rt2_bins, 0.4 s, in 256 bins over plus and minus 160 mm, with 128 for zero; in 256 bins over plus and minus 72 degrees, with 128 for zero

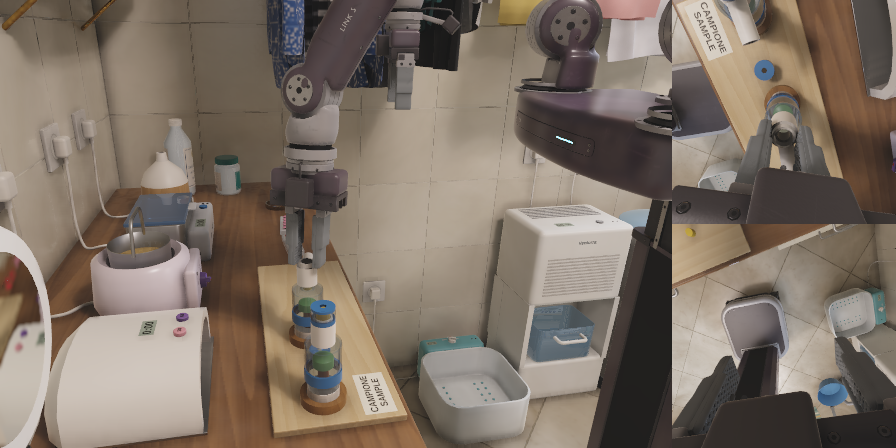R 329 -242 1120, 0 0 -100, 0 -100 0, 94. L 496 85 945, 4 10 -99, 94 -34 0, 25. Camera 475 720 1236, -3 -93 -36, -100 3 1

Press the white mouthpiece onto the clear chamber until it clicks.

0 128 128 128 128 128 128 0 127 127 119 128 128 128 188
